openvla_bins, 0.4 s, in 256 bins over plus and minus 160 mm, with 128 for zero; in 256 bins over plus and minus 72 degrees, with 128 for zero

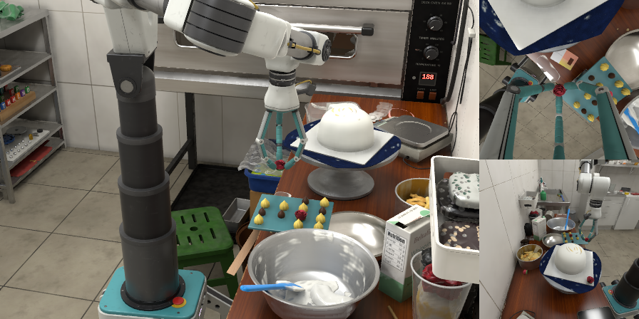R 96 8 1492, 1 89 45, 1 45 -89, 22, tips 0 -17 199, 16 9 199, -15 8 200. Base. Camera 1628, -1 -89 -46

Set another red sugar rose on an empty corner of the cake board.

155 84 171 128 127 128 10 128 128 128 128 128 128 128 128 128 128 128 128
